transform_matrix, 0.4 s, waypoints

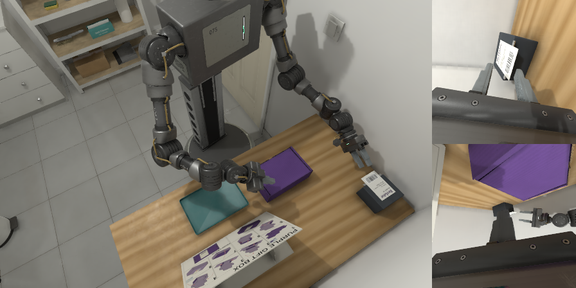R 570 -136 895, 45 65 -61, -82 57 0, 0. L 754 243 851, 92 -22 -33, -33 5 -94, 40. Base. Camera 778 -505 1851, -44 27 -86, 61 79 -6
right matrix: -0.351 -0.823 0.446 0.570 -0.503 0.568 0.652 -0.136 -0.790 0.004 -0.613 0.895; gripper: 0.000
left matrix: -0.222 -0.332 0.917 0.754 -0.975 0.050 -0.218 0.243 0.027 -0.942 -0.334 0.851; gripper: 0.040
base: 0.000 0.000 0.000

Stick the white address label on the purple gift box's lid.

right matrix: -0.351 -0.823 0.447 0.570 -0.503 0.568 0.651 -0.136 -0.790 0.004 -0.613 0.875
left matrix: -0.222 -0.332 0.917 0.754 -0.975 0.050 -0.218 0.243 0.027 -0.942 -0.334 0.831
